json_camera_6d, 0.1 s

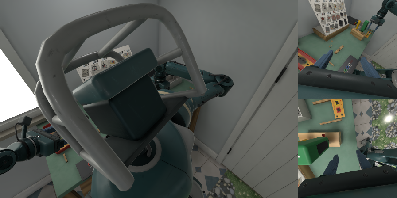R 62 -15 864, 3 74 67, 67 49 -56, 55. L -320 126 569, 36 -17 92, 92 24 -32, 86. Base. Camera 1488, -3 -74 -67
{"right": {"position": [0.062, -0.015, 0.864], "rotation": [0.743, -0.464, 0.482, 0.669, 0.486, -0.562], "gripper": 0.055}, "left": {"position": [-0.320, 0.126, 0.569], "rotation": [0.168, -0.956, -0.239, 0.918, 0.241, -0.316], "gripper": 0.086}, "base": [0.000, 0.000, 0.000]}

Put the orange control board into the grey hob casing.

{"right": {"position": [0.112, -0.018, 0.886], "rotation": [0.760, -0.452, 0.467, 0.649, 0.498, -0.575], "gripper": 0.055}, "left": {"position": [-0.320, 0.127, 0.570], "rotation": [0.168, -0.957, -0.238, 0.918, 0.240, -0.316], "gripper": 0.086}, "base": [0.000, 0.000, 0.000]}
